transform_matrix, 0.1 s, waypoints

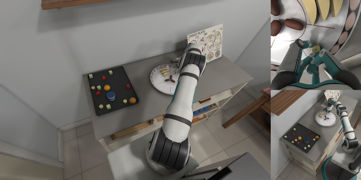R 573 -527 861, 12 2 -99, 21 -98 0, 22, tips 0 -21 146, -20 7 92, 13 14 147, -11 14 146, 13 4 120. Base. Camera 10 151 1640, 55 -26 -79, -43 -90 0
matrix: 0.971 0.206 0.120 0.573 0.205 -0.978 0.023 -0.527 0.122 0.003 -0.993 0.861; gripper: 0.022; thumb: 0.000 -0.021 0.146; index: -0.020 0.007 0.092; middle: 0.013 0.014 0.147; ring: -0.011 0.014 0.146; little: 0.013 0.004 0.120
base: 0.000 0.000 0.000

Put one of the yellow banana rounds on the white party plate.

matrix: 0.971 0.206 0.120 0.573 0.205 -0.978 0.023 -0.528 0.122 0.002 -0.993 0.862; gripper: 0.032; thumb: 0.000 -0.028 0.146; index: -0.020 0.007 0.093; middle: 0.015 0.018 0.147; ring: -0.013 0.018 0.146; little: 0.016 0.005 0.117
